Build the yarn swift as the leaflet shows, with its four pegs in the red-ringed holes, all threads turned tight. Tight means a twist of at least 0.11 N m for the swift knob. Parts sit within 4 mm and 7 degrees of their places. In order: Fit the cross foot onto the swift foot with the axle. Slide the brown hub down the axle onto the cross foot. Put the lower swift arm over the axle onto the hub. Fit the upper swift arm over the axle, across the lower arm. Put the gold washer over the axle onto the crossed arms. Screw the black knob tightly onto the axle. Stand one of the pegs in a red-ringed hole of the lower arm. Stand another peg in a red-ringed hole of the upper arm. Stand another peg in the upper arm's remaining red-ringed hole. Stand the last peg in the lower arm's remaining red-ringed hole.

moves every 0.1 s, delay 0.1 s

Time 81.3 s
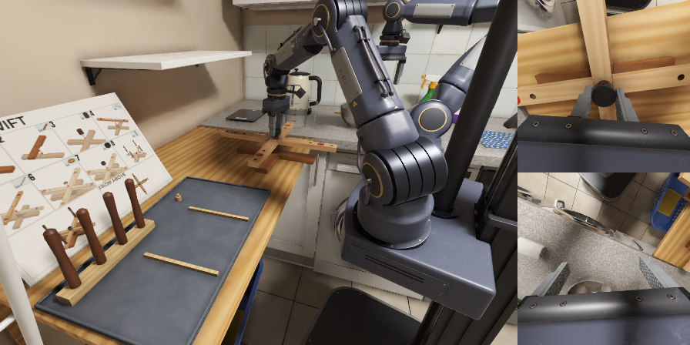C527 R612534498500600500401500485110e670481446 L512573474500600500428500430035e537487404

L500500497500553500500
L500500497500553500500
L499500497500551500500
L499500497500551500500
L499500497499553500500
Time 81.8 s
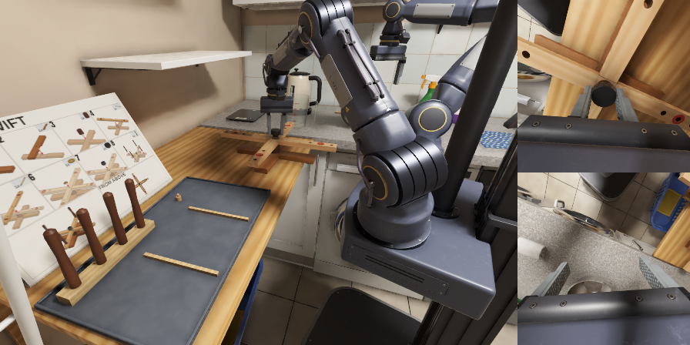C527 R612534498500600500401500485110e670481446 L513573474500600501402500522035e529488401

L499500497500552500500e490503498
L499500497500552500500
L499500497500552501500
L498499497500551501500
L498500498500552501500
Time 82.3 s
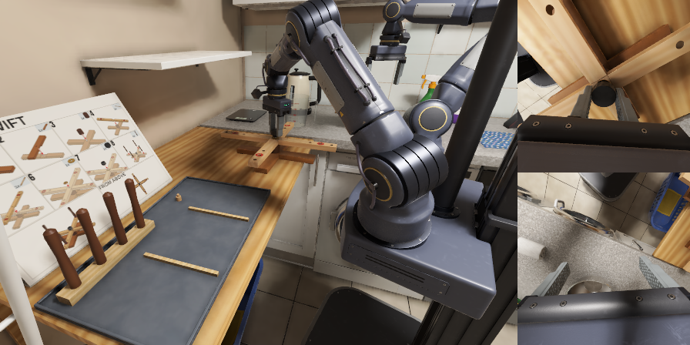C527 R612534498500600500401500485110e670481446 L513573474500600500466500594035e523491399

L498500498500551501500
L498500498500553500500
L498500499500552500500
L499500499500552501500
L499500499501552501500
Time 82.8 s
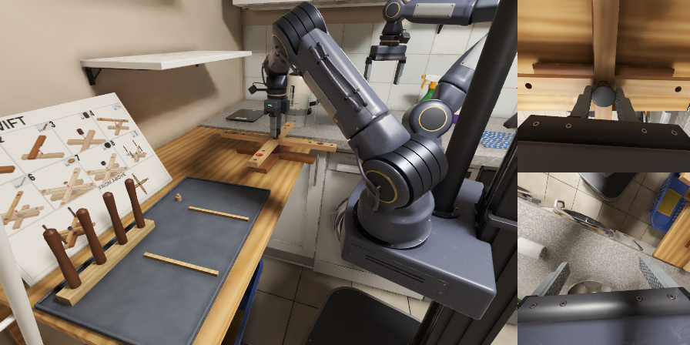C527 R612534498500600500401500485110e670480446 L513573473501600499560500580035e516494398

L499500499501552500500
L500500499500548500511
L500500500500531500500
hold
hold
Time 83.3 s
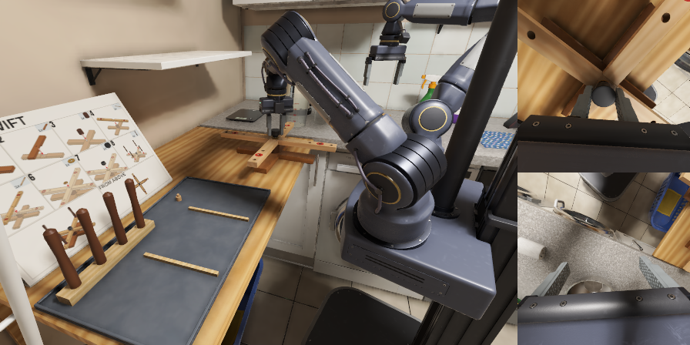C527 R611534498500600500401500485110e670480446 L512573473500600500599500517045e512497397

L500499498
hold
L500499498
hold
hold
L501499499500479500500
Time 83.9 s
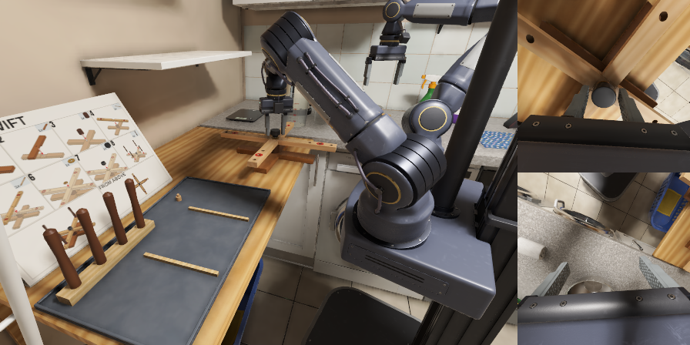C527 R612534498500600500401500485110e670481446 L512573473500600500599500517046e512497397

L500499499500456500500
L500499499501449500500
L501499498501448500500
L501499498500447500500
L500499499500447500500
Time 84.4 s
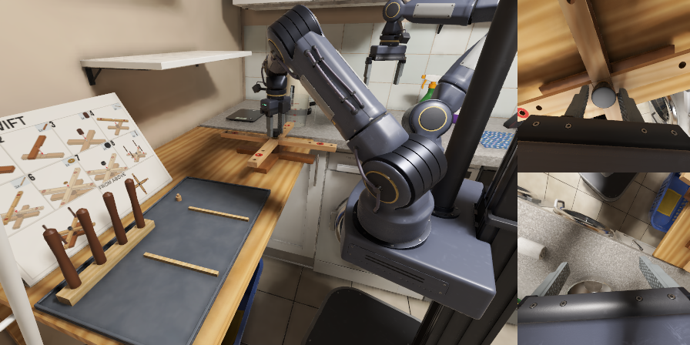C527 R612534498500600500401500485110e670481446 L513573473500600500555500583046e518493398

L500499499500447500500
L500499498500448500500
L500500499500449500500
L500500499500447500500
L500499499500448500500
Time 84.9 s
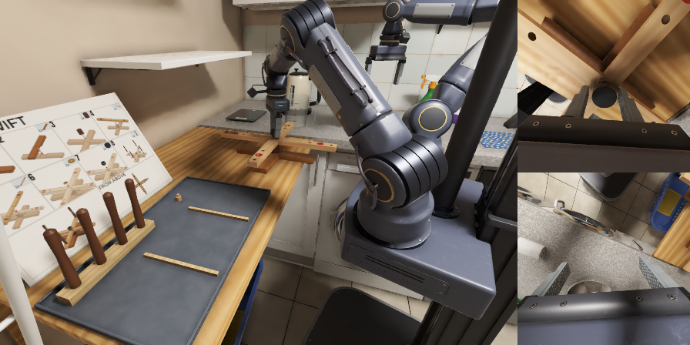C527 R612534498500600500401500485110e670481446 L512573473500600500461500592046e524490400

L500499498500447500500
L500499499500448500500
L500499499500448500500
L500499498500447500500
L501499498500448500500
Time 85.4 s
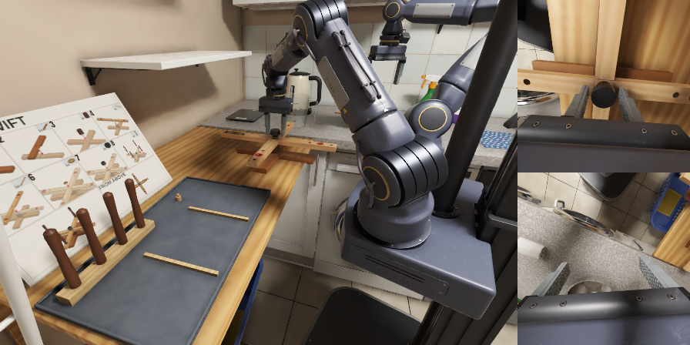C527 R612534498500600500401500485110e670481446 L512573474500600500401500517046e531488402

L501499499500448500500
L500499499500448500500
L500499499500447500500
L500500498500448500500
L500500498500448500500
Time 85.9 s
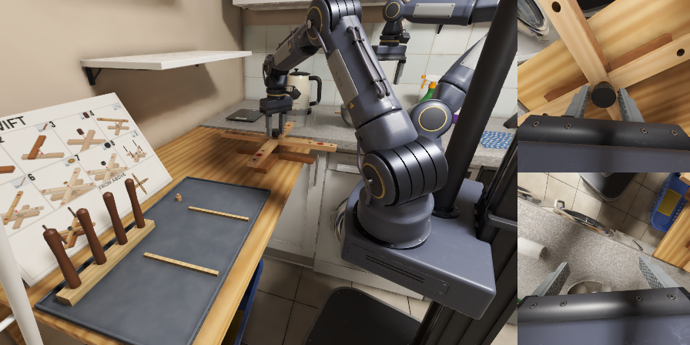C527 R612534498500600500401500485110e670481446 L512573473500600500440500420046e538487405

L500499498500448500500e518500507
L500499499500448500500
L501499499500449500500
L500500499500448500500
L500500498500448500500
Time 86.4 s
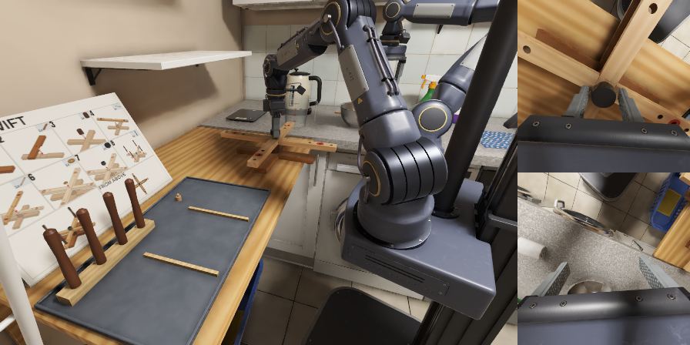C527 R612534498500600500401500485110e670481446 L512573474500600500525500403046e547487409

L500499498500448501500
L501499498500448501500
L501499499501448500500
L500499499501448500500
L500500498500448500500
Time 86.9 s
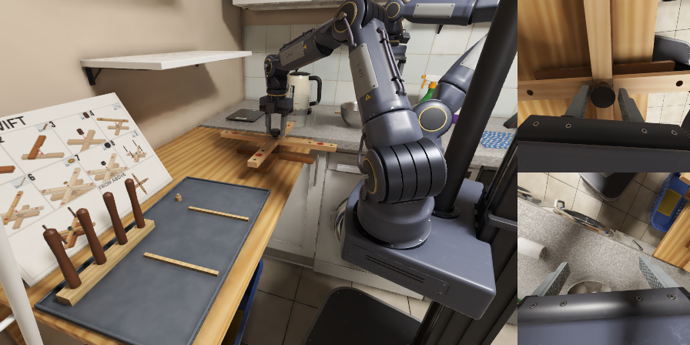C527 R612534498500600500401500485110e670481446 L512573473500600500595500468046e555489412

L500499499500452500500
L500499499500469500500
L500499499500490500500
hold
L500500498500500500460
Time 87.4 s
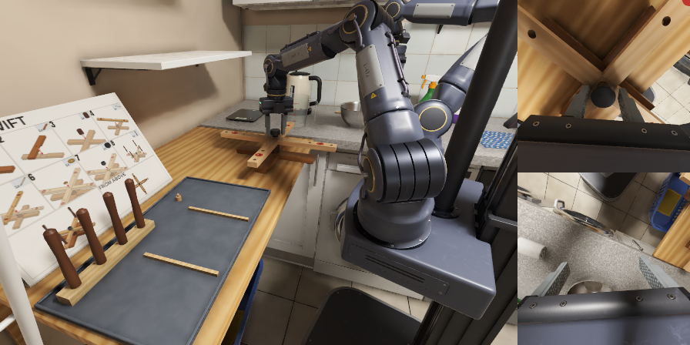C527 R612534498500600500401500485110e670481446 L512573474500600500597500524046e558490414

L500500498500500500460
L500499498500501500460
hold
hold
L500499499500500500464
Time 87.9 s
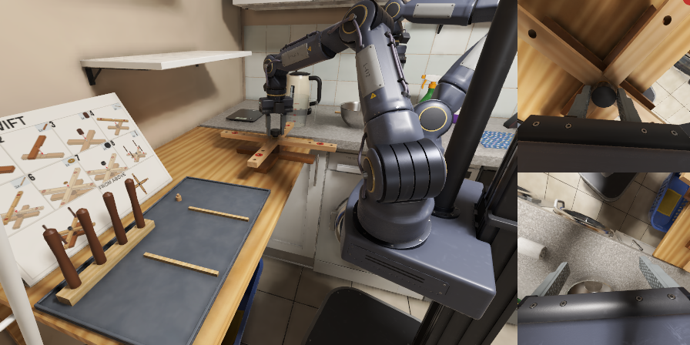C527 R612534498500600500401500485110e670481446 L512573473500600500597500523035e558490414

hold
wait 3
L500500499501522500500
L500500499501544500500
L500500499500552500500
L501500499500552500500
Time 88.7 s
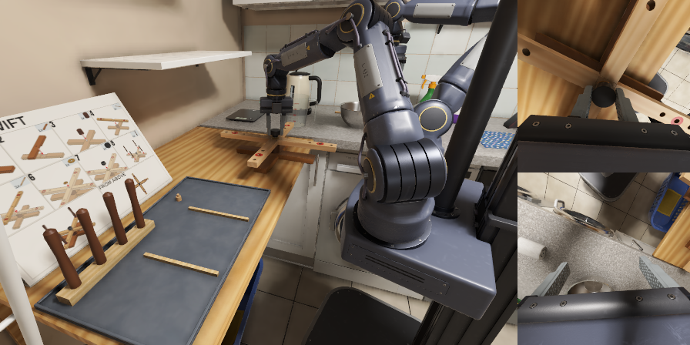C527 R612534498500600500401500485110e670481446 L512573473500600500598500480035e554489412

L501500499500551500500
L501500499500551500500
L501500499500552500500e488498494
L501500499500551500500
L501500499500538500500
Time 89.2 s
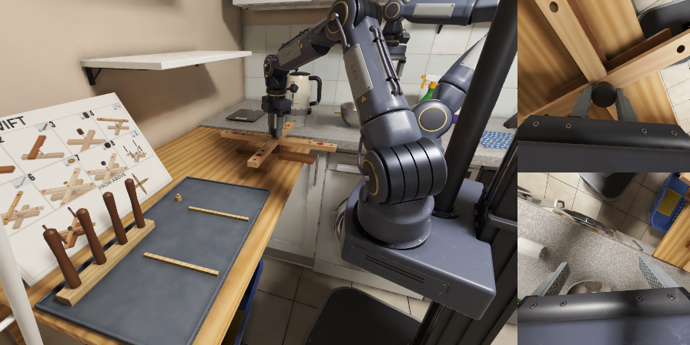C527 R611534498500600500401500485110e670481446 L512573473499600500539500408035e547487408

L501500498500525499500
L501500498500519499500
L501499498500518500500
L501499498500517500500
L501500498500520500500
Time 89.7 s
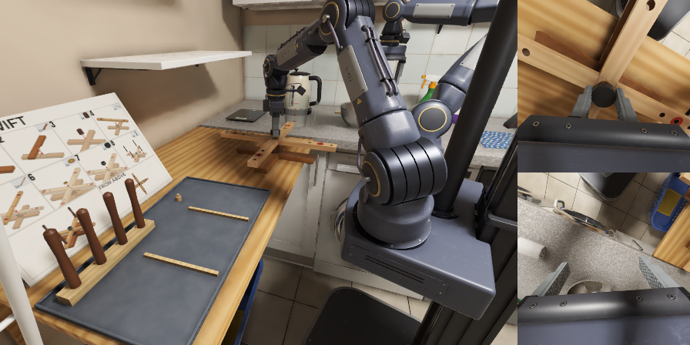C527 R611534498500600500401500485110e670481446 L512573474499600500491500400035e543486407

L501500498500531499500
L501500498500544499500
L501500498499551500500
L501500498499553500500
L501500498500552499500
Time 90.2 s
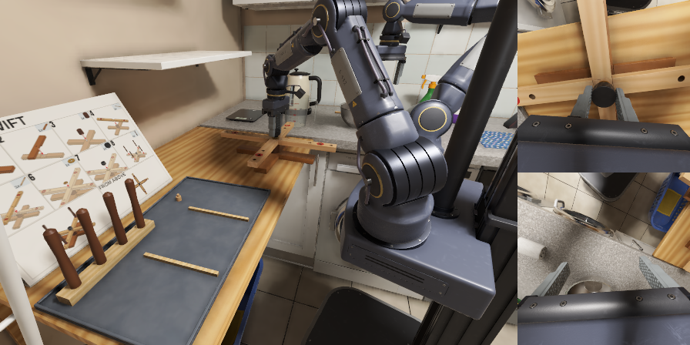C527 R611534498500600500401500485110e670481446 L512573474499600500428500431035e537487404

L500500498500550499500
L500500498499537500500
L500500498500525500500
L500499498500518500500
L500499498500517500500
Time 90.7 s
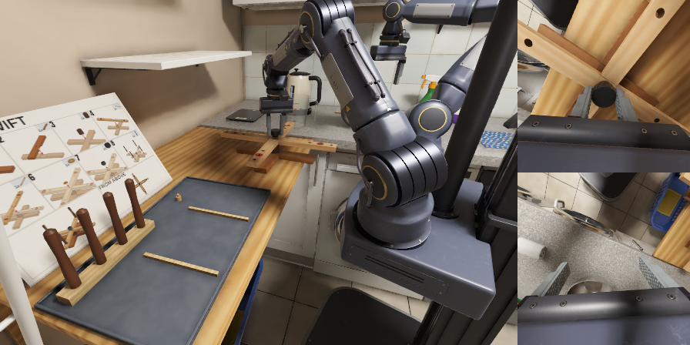C527 R612534498500600500401500485110e670481446 L512573474500600500400500494035e531488402

L500500498500517500500
L500500498500519500500
L500500498500532500500
L500500498500545500500
L500500498500551500500e490503497
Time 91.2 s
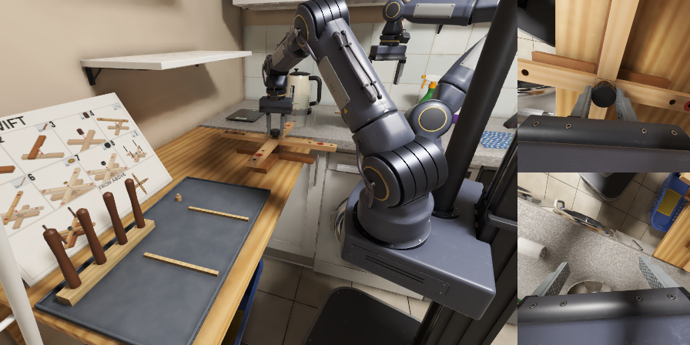C527 R612534498500600500401500485110e670481446 L512573474500600500409500541035e527489401

L500500498500553500500
L500500498500553500500
L500500498500552500500
L500500498500552500500
L500500498500552500500
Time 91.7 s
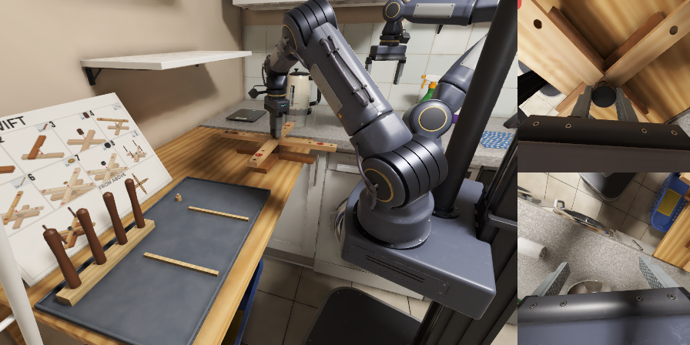C527 R612534498500600500401500485110e670481446 L513573474500600500484500599035e521492399

L500500498500553500500
L500500498500551500500
L500500499500538500500
L500500499500525500500
L500500499500518500500
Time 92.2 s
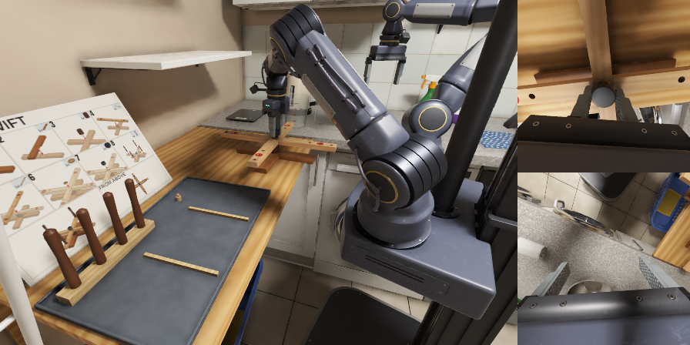C527 R612534498500600500401500485110e670481446 L513573473500600500563500578035e516495398

L500500499500517500500
L500500499500517500500
L500500499500520500500
L500500499500532500500
L500500499500541500511
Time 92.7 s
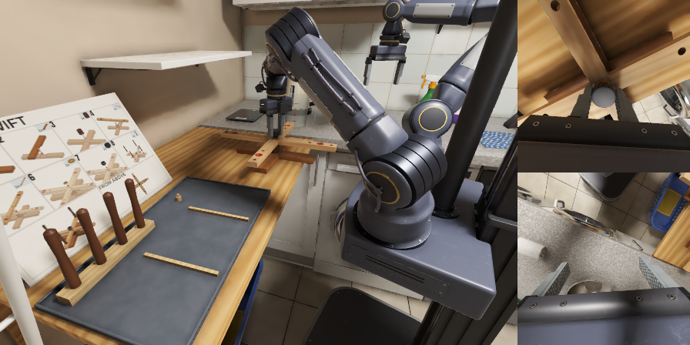C527 R611534498500600500401500485110e670481446 L512573473500600500591500541035e513497397

L500500499500528500500
L500500499500511500500
hold
hold
hold
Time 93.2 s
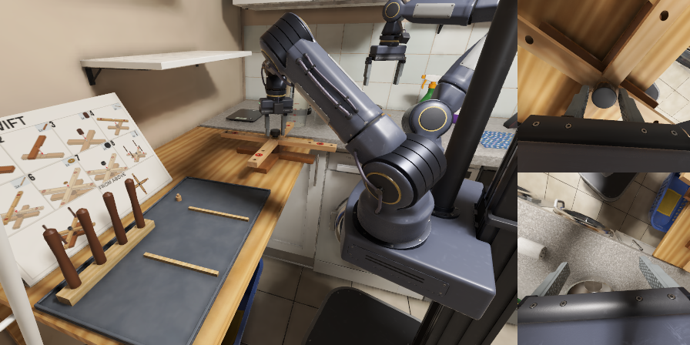C527 R612534498500600500401500485110e670481446 L512574473500600500599500517046e512498397

hold
hold
L501499499501478500500
L500499499501456500500
L500499498500447500500
L500499499500447500500
